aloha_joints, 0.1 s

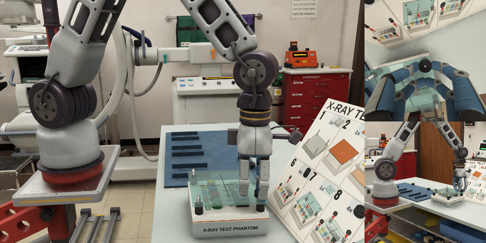R joints 27 27 115 0 37 77, 715 -222 98, 1 0 -100, -24 -97 0, 20, tips 17 -18 146, 18 18 146, -18 5 142, -18 -5 142. Torso joints 425. Base. Camera 540 -774 405, 5 96 -26, 100 -6 -3
[0.470, 0.477, 2.008, 0.006, 0.652, 1.338, 0.16, 0.017, -0.018, 0.146, 0.018, 0.018, 0.146, -0.018, 0.005, 0.142, -0.018, -0.005, 0.142, 0.425, 0.000, 0.000, 0.000]

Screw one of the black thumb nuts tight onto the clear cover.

[0.467, 0.475, 2.010, 0.005, 0.651, 1.449, 0.04, 0.018, 0.007, 0.134, 0.018, -0.018, 0.127, -0.018, -0.016, 0.130, -0.018, 0.016, 0.130, 0.425, 0.000, 0.000, 0.000]
